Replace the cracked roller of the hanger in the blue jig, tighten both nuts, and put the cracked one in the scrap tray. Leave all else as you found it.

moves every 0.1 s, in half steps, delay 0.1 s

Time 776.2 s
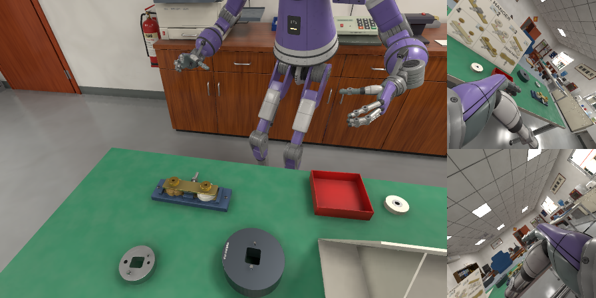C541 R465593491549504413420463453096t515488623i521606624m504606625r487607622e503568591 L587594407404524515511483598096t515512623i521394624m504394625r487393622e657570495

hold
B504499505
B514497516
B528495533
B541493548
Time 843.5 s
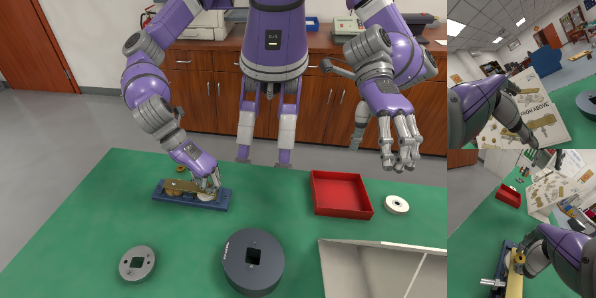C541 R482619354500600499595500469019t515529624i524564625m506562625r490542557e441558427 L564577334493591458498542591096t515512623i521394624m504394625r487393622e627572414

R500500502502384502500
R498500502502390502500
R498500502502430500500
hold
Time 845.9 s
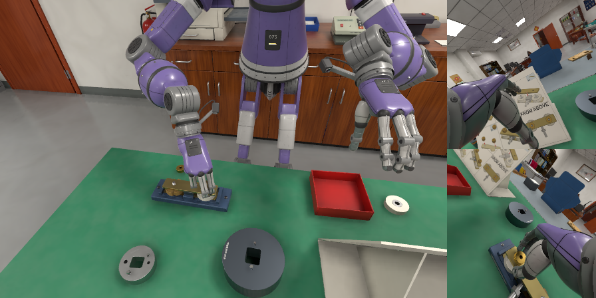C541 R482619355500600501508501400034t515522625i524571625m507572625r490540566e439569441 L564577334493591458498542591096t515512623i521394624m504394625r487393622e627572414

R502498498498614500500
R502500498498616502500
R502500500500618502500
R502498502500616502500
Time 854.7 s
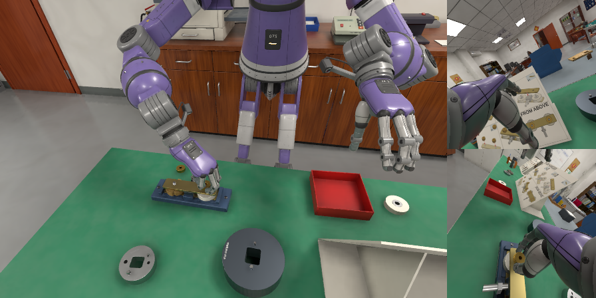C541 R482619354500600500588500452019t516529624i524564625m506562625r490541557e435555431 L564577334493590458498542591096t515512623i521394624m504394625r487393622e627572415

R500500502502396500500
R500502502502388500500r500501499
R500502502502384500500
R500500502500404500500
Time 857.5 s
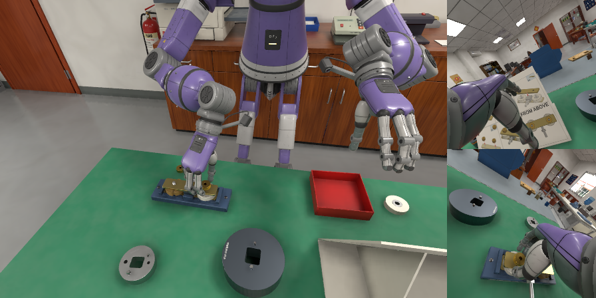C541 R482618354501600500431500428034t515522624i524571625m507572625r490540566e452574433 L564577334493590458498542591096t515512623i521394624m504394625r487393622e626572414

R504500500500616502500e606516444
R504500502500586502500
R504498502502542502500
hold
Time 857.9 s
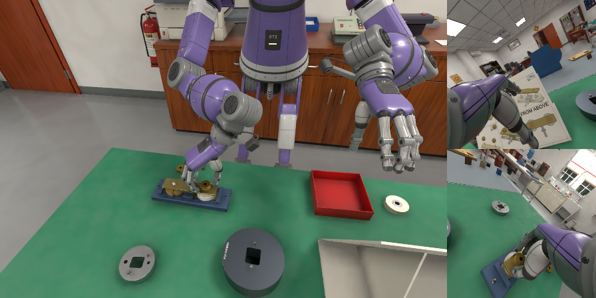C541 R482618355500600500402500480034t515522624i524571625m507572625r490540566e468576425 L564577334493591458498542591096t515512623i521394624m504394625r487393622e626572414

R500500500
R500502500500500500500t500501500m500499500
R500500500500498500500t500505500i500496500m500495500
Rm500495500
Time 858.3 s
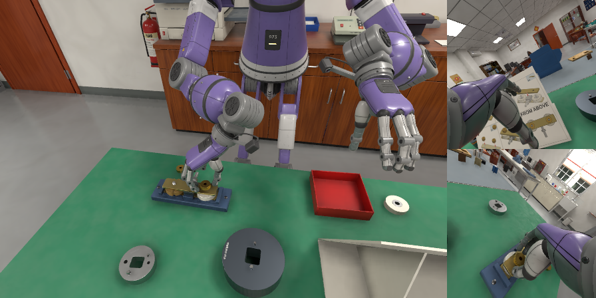C541 R482618355500600500402500479032t515524624i524570625m507570625r490540566e468576425 L564577334493590458498542591096t515512623i521394624m504394625r487393622e627572414

R500500500500496500500t500505500i500496500m500495500
R500500500500494500500t500505500i500496500m500495500
R500500500500494500500t499500500i500496500m500495500
R500500500500496500500t500499500i500496501m500494500
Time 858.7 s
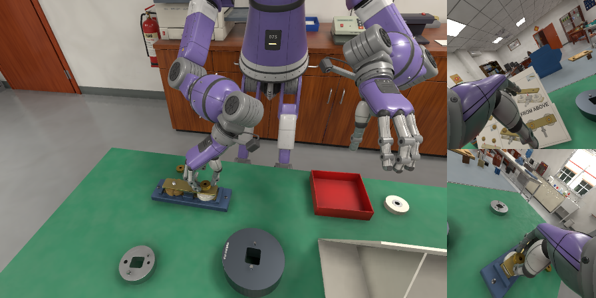C541 R482618355500600500403500476023t515527625i524565625m507565626r490540566e467576425 L564577334493590458498542591096t515512623i521394624m504394625r487393622e627572414

R500502500500494500500i500496500m500500499
R502502500500488500500i499494500
R502502500500460500500t500503499i499498499m500497499
R500500500500420500500t500509498i499496499m500493499r500500499
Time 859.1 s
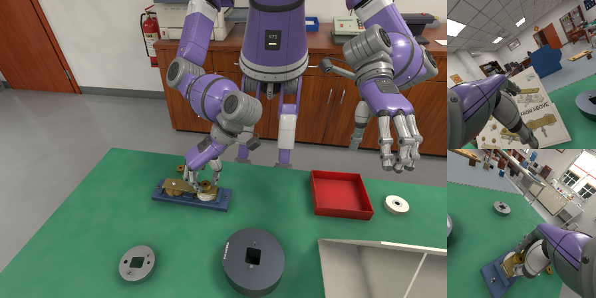C541 R482618354500600500407500463022t515526625i524563626m507564625r490540566e464576427 L564577334493591458498542591096t515512623i521394624m504394625r487393622e627572414

R500500500502394498500t500512497i499494498m499492498r500500497e400480550
R500500500502386498500t500513497i499493498
R500500500500386498500t500514496i499492497m499493497r500500497
R500500502500384498500t500516496i499492497m500492497r500500497e412448540
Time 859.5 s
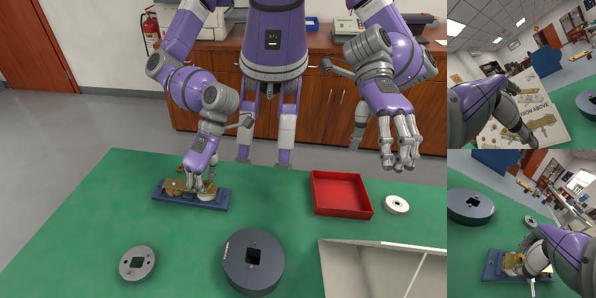C541 R482619354500600501462500408020t516527624i524562626m506562625r490540563e444571437 L564577334492590458498542591096t515512623i521394624m504394625r487393622e627572414

R500500502500386498500t500518495i499491497m500491497
R500502502502384498500i498491497r500500497
R498500502500394498500m500490496e456432486
R496500500500410498500r500501497
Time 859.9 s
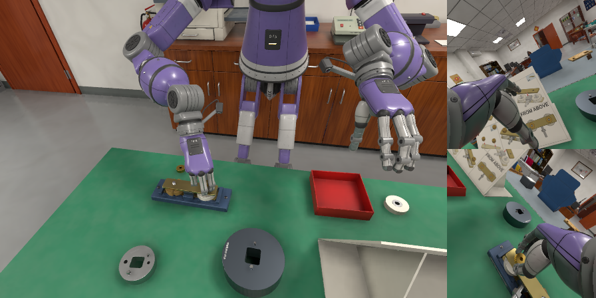C541 R483618355499600500540501408019t515528624i524562625m506563626r490540559e432558438 L564577334493591458498542591096t515512623i521394624m504394625r487393622e627572415

R496500500500416498500
R496500498502416500500
R496500498502414500500r500501499
R496500498502408498500
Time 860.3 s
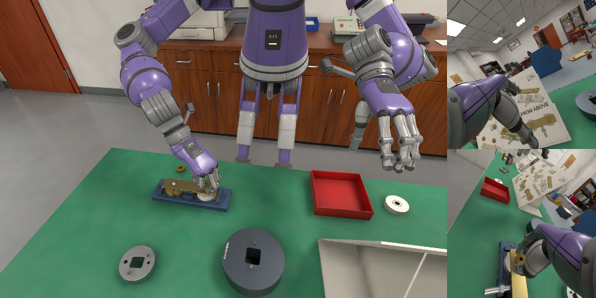C541 R482618355499600500586501449019t516528624i524562625m506562625r490542557e434553431 L564577334493590458498542591096t515512623i521394624m504394625r487393622e627572414

R496500498502400498500
R498500498500390500500r499501499
R498502498500382500500
R500500498502392500500
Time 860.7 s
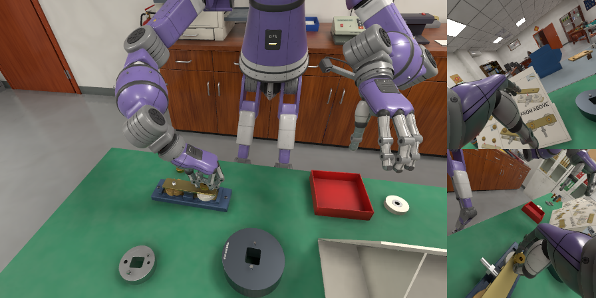C541 R482618355500600499598500522019t516528624i524562625m506562625r489543556e449552416 L564577334493590458498542591096t515512623i521394624m504394625r487393622e626572414

R500500500502434502500
R500500500502476502500
hold
hold
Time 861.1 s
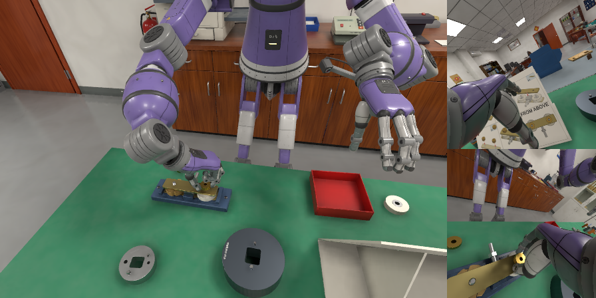C541 R482618355501600500587500549019t516528624i524562625m506562625r489543556e459550408 L564577334493590458498542591096t515512623i521394624m504394625r487393622e626572414

R500500498502504502500t499512497i499494499m500493498
R500498498500508500500t500504499i500498499m500498499
R498498500500514500500t500499500i500501500m500501500
R498500500500526500500t500499500i500501500
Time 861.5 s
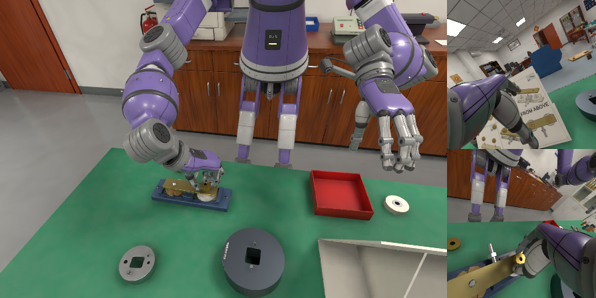C541 R482618355500600500590500544022t516527624i524563625m507564626r489543556e457550409 L564577334493590458498542591096t515512623i521394624m504394625r487393622e627572414

R500502500500560500500t500498500i500502500m500501500e432512548
R500502500498594500500t500497500i500502500m500502500
R498500502500612500500t500494500i500507500m500507500r500499502
R498498500498612500500t500497500i499508500m500507499r500499505
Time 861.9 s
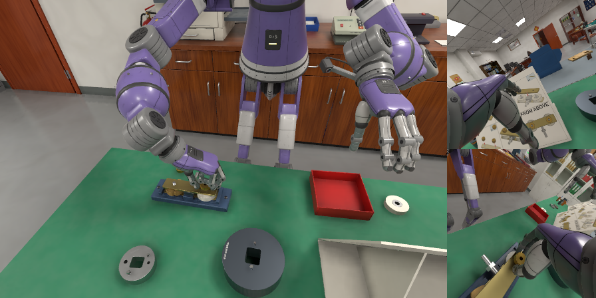C541 R482619355499600501599501488029t516523624i524567626m507568626r489543556e441553423 L564577334492590458498542591096t515512623i521394624m504394625r487393622e627572414

R500498500498600498500e438496568
R502500502498590498500i500502500m500501500r501499505
R502500500498584498500i500499500r501499505e472502542
R504500500498580498500t499500500
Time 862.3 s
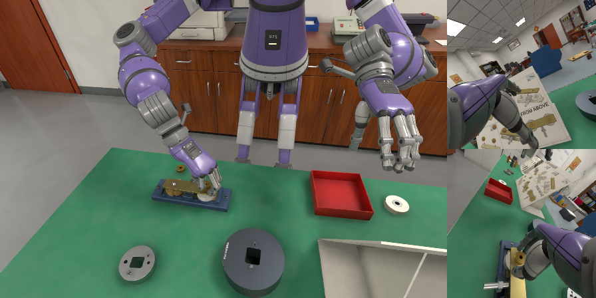C541 R482618355499600501570501429035t516522624i524572626m507572626r490541563e431553434 L564577334492590458498542591096t515512623i521394624m504394625r487393622e627572414

R502500500498582498500r500499503
R502500500498586500500
R500500500498598500500
R500500498498608500500
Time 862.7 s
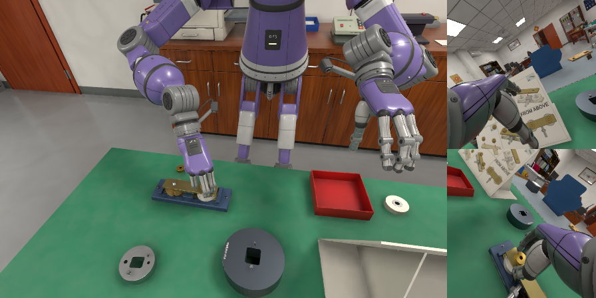C541 R482618355500600501515501401035t515522624i523571626m507572626r490540566e433560438 L564577334493590458498542591096t515512623i521394624m504394625r487393622e627572414

R500500498498614500500
R500500500500614502500e578552464
R500500500500616502500
R502500500500618502500
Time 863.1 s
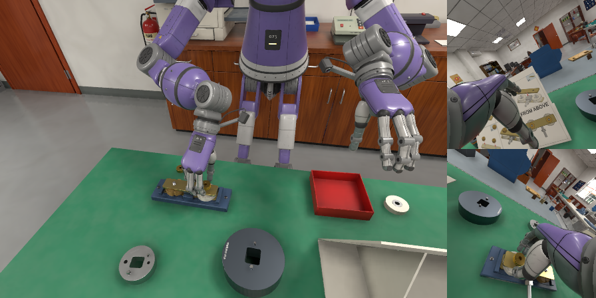C541 R482618354501600499437500422035t515522624i523571626m507572626r490540566e448571433 L564577334493591458498542591096t515512623i521394624m504394625r487393622e626572414

R502502502502616502500e606522444
R502502504502602502500
R502500504502560502500
hold
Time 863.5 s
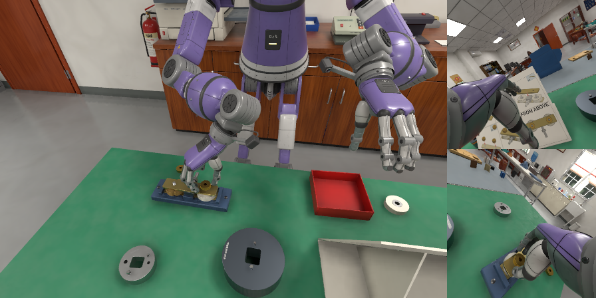C541 R482618354500600499402500478035t515522624i523571626m507572626r490540566e466574424 L564577334493591458498542591096t515512623i521394624m504394625r487393622e626572414

hold
R502502500502500500500
R502502500
hold
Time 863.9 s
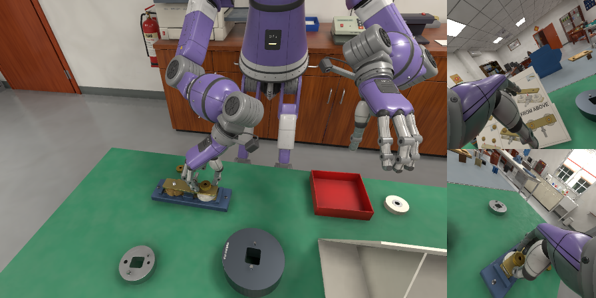C541 R482618355500600500402500480035t515522624i523571626m507572626r490540566e467574424 L564577334493590458498542591096t515512623i521394624m504394625r487393622e627572414

Rt500504500i500495500m500495500
R500500500500498500500t500505500i500494500m500494500
R500500500500496500500t500505500i500494500m500494500
R500500500500496500500t500505500i500494500m500494500
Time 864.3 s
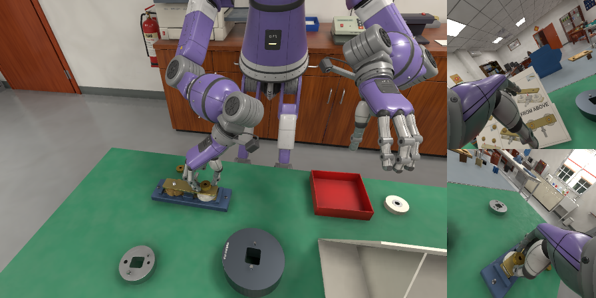C541 R482618355500600500402500478025t515526624i523566626m507566626r490540566e466574424 L564577334493590458498542591096t515512623i521394624m504394625r487393622e627572414

R500500500500496500500t500504500i500499500m500494500
R500500500500494500500t500501499i500498499m500498499
R500500500500494500500t501508498i499495499m499496498r500500499
R500500500500490500500t501513497i499492498m499494497r500500497
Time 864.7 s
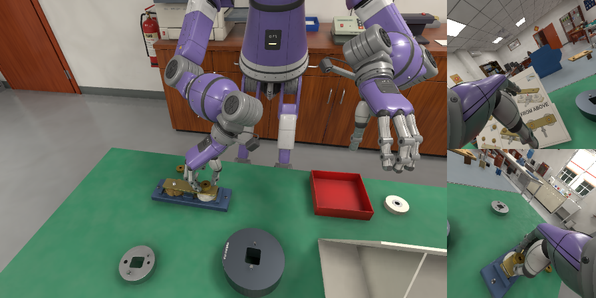C541 R482618355500600500403500475022t515527624i524564626m506564626r490540566e465574424 L564577334493590458498542591096t515512623i521394624m504394625r487393622e627572414

R500500500500476500500i499493498
R500500500500438500500t500513497i499493498m500493498r500500497e440492528
R500500500500402500500i499493498m500493497r500500497
R500500500502386500500t500513496
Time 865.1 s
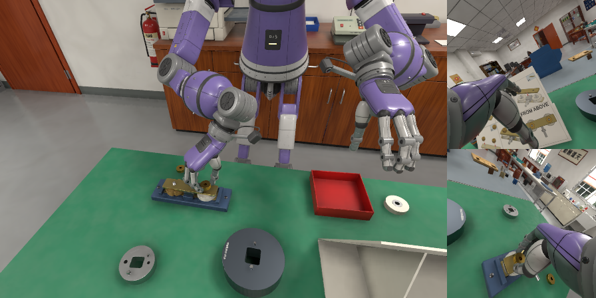C541 R482618354500600500421500438020t516528624i523563626m506563626r490540562e454573430 L564577334492590458498542591096t515512623i521394624m504394625r487393622e627572414

R500500500502384500500t500515496i499492498m500492497r500500497e402460548
R500500500500384498500t500517495i499491498
R500500502500384498500m500491497r500501497
R500502502500390498500i499491497
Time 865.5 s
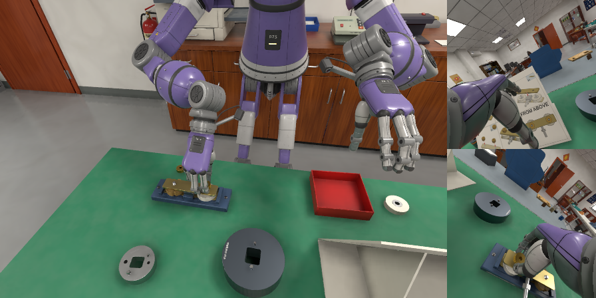C541 R482618355499600500494500400019t515529624i524563626m506564626r490541558e437564438 L564577334492590458498542591096t515512623i521394624m504394625r487393622e627572414

R500502502502398498500m500491496r500501498e454432494
R498502500502408498500r500501499
R498502500502416498500
R498500500500418498500
